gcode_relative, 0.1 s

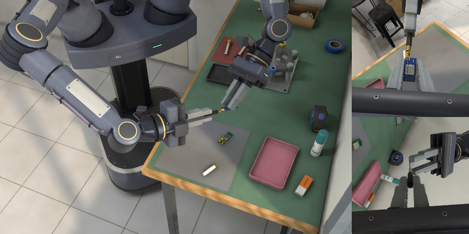R 585 55 160, -8 97 -21, -36 17 92, 9. L 568 131 154, 34 -74 -58, -93 -16 -34, 19. Camera 1129 -208 863, -62 20 -76, 37 93 -5

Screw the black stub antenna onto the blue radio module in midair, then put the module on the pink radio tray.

T1 G91 G1 X-0.2 Y1.1 Z-0.1 A0.0 B0.0 C0.0 S0.0
T2 G91 G1 X0.0 Y0.0 Z0.0 A0.0 B0.0 C0.0 S0.0
